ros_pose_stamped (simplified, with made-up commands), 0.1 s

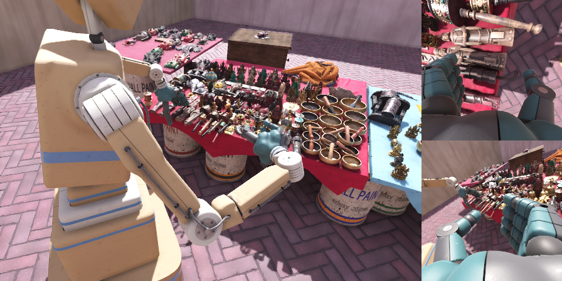R 612 -68 657, 16 98 -14, 92 -20 -34, 49, tips 0 -39 180, 43 36 183, 14 36 183, -14 36 183, -43 36 183. L 462 540 467, 35 -4 -93, -65 -73 -21, 150, tips 0 90 180, 43 -86 183, 14 -86 183, -14 -86 183, -43 -86 183. Camera 80 -767 1207, 35 74 -57, 91 -41 4
right_pose: {position: {x: 0.6125, y: -0.0676, z: 0.6568}, orientation: {x: -0.652, y: -0.382, z: -0.416, w: 0.506}}
right_gripper: {position: 0.0495}
right_thumb: {thumb_x: 0.0000, thumb_y: -0.0394, thumb_z: 0.1801}
right_index: {index_x: 0.0427, index_y: 0.0359, index_z: 0.1834}
right_middle: {middle_x: 0.0142, middle_y: 0.0359, middle_z: 0.1834}
right_ring: {ring_x: -0.0142, ring_y: 0.0359, ring_z: 0.1834}
right_little: {little_x: -0.0427, little_y: 0.0359, little_z: 0.1834}
left_pose: {position: {x: 0.4623, y: 0.5396, z: 0.4668}, orientation: {x: -0.914, y: 0.363, z: -0.175, w: 0.046}}
left_gripper: {position: 0.1502}
left_thumb: {thumb_x: 0.0000, thumb_y: 0.0898, thumb_z: 0.1804}
left_index: {index_x: 0.0427, index_y: -0.0862, index_z: 0.1834}
left_middle: {middle_x: 0.0142, middle_y: -0.0862, middle_z: 0.1834}
left_ring: {ring_x: -0.0142, ring_y: -0.0862, ring_z: 0.1834}
left_little: {little_x: -0.0427, little_y: -0.0862, little_z: 0.1834}

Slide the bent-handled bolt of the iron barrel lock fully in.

right_pose: {position: {x: 0.6125, y: -0.0677, z: 0.6567}, orientation: {x: -0.652, y: -0.382, z: -0.416, w: 0.506}}
right_thumb: {thumb_x: 0.0000, thumb_y: -0.0397, thumb_z: 0.1801}
right_index: {index_x: 0.0427, index_y: 0.0360, index_z: 0.1833}
right_middle: {middle_x: 0.0142, middle_y: 0.0360, middle_z: 0.1833}
right_ring: {ring_x: -0.0142, ring_y: 0.0360, ring_z: 0.1833}
right_little: {little_x: -0.0427, little_y: 0.0360, little_z: 0.1833}
left_pose: {position: {x: 0.4625, y: 0.5395, z: 0.4561}, orientation: {x: -0.914, y: 0.363, z: -0.175, w: 0.047}}
left_gripper: {position: 0.1494}
left_thumb: {thumb_x: 0.0000, thumb_y: 0.0896, thumb_z: 0.1806}
left_index: {index_x: 0.0427, index_y: -0.0861, index_z: 0.1835}
left_middle: {middle_x: 0.0142, middle_y: -0.0861, middle_z: 0.1835}
left_ring: {ring_x: -0.0142, ring_y: -0.0861, ring_z: 0.1835}
left_little: {little_x: -0.0427, little_y: -0.0861, little_z: 0.1835}
